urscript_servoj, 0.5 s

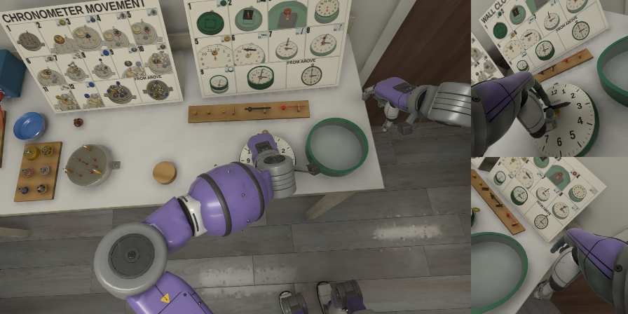R joints 125 56 -105 109 61 -57 57, 561 -199 103, 0 0 -100, 99 13 0, 56, tips 15 -2 125, 15 95 125, 6 44 74, -10 40 66. L joints 126 36 -117 113 48 -64 94, 533 95 48, 0 0 -100, -100 -3 0, 2, tips 18 -34 107, 18 -57 108, 6 -44 63, -10 -42 56. Torso joints 421. Base. Camera 300 179 777, 33 0 -94, -24 -97 -8
servoj([2.1827, 0.9778, -1.8360, 1.9064, 1.0674, -0.9868, 0.9862]) # right
rq_move(106) # right
set_thumb([0.015, -0.002, 0.125]) # right
set_index([0.015, 0.095, 0.125]) # right
set_middle([0.006, 0.044, 0.074]) # right
set_ring([-0.010, 0.040, 0.066]) # right
servoj([2.2070, 0.6355, -2.0453, 1.9752, 0.8435, -1.1164, 1.6401]) # left
rq_move(250) # left
set_thumb([0.018, -0.034, 0.107]) # left
set_index([0.018, -0.057, 0.108]) # left
set_middle([0.006, -0.044, 0.063]) # left
set_ring([-0.010, -0.042, 0.056]) # left
set_torso([0.421])
set_base([0.000, 0.000, 0.0000])

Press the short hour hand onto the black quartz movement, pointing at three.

rq_move(107) # right
set_index([0.015, 0.096, 0.125]) # right
servoj([2.1733, 0.6300, -2.0509, 1.9610, 0.8074, -1.1080, 1.6539]) # left
rq_move(255) # left
set_thumb([0.018, -0.039, 0.103]) # left
set_index([0.020, -0.050, 0.105]) # left
set_middle([0.006, -0.045, 0.063]) # left
